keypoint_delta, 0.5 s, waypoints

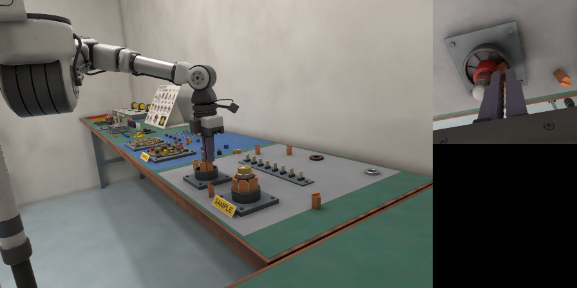R -39 226 808, 0 100 0, 50 0 -87, 5. Base. Camera 305, -2 23 97, 100 8 0

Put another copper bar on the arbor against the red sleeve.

R502506500502499495497499503
